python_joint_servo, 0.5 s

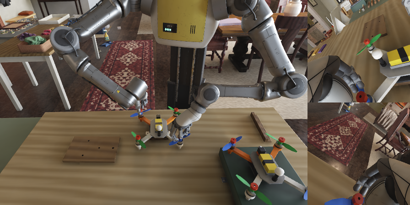R joints 66 37 -111 105 -85 67 58, 279 -159 904, 1 0 -100, -95 -30 -1, 35, tips 14 25 134, 25 76 136, 7 76 135, -11 43 71. L joints 11 44 -67 128 3 -59 40, 386 97 907, 0 0 -100, -75 66 0, 35, tips 14 -25 134, 25 -76 135, 7 -76 136, -11 -43 71. Torso joints 917. Base. Camera 976 220 1532, -74 -31 -59, -37 93 -3
right.servo_j([1.149, 0.653, -1.942, 1.828, -1.475, 1.165, 1.010])
right.gripper.move(0.035)
right.move_thumb(0.014, 0.025, 0.134)
right.move_index(0.025, 0.076, 0.136)
right.move_middle(0.007, 0.076, 0.135)
right.move_ring(-0.011, 0.043, 0.071)
left.servo_j([0.192, 0.764, -1.170, 2.230, 0.045, -1.037, 0.705])
left.gripper.move(0.035)
left.move_thumb(0.014, -0.025, 0.134)
left.move_index(0.025, -0.076, 0.135)
left.move_middle(0.007, -0.076, 0.136)
left.move_ring(-0.011, -0.043, 0.071)
torso.move(0.917)
base.move(0.000, 0.000, 0.000)

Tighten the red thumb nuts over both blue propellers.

right.servo_j([1.366, 0.533, -2.245, 1.832, -1.264, 0.887, 0.926])
right.gripper.move(0.024)
right.move_thumb(0.015, 0.032, 0.134)
right.move_index(0.025, 0.070, 0.136)
right.move_middle(0.007, 0.069, 0.135)
left.servo_j([0.138, 0.707, -1.138, 2.225, -0.043, -1.118, 0.786])
left.gripper.move(0.028)
left.move_thumb(0.015, -0.032, 0.133)
left.move_index(0.025, -0.074, 0.135)
left.move_middle(0.007, -0.073, 0.135)
left.move_ring(-0.011, -0.044, 0.071)
